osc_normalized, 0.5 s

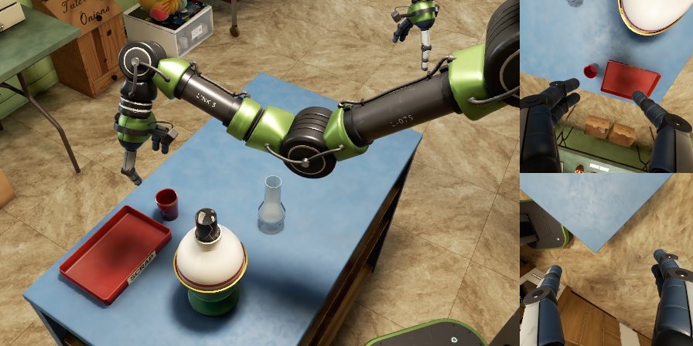R 681 -39 287, 0 0 -100, 100 0 0, 126, tips 0 -75 146, 12 74 147, -12 74 147. L 418 738 314, 11 -7 -99, -75 65 -13, 75, tips 0 46 146, 12 -46 147, -12 -46 147. Base. Camera -341 735 1062, 65 -21 -73, -29 -96 1

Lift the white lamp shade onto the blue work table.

[-0.002, -0.001, 0.000, 0.000, 0.000, 0.000, -1.00, 0.000, 0.000, 0.000, 0.000, 0.000, 0.000, 0.000, 0.000, 0.000, -0.471, -0.127, 0.151, 0.057, 0.021, -0.558, -0.17, 0.000, 0.036, -0.001, 0.000, -0.024, -0.001, 0.000, -0.024, -0.001, 0.000, 0.000, 0.000]
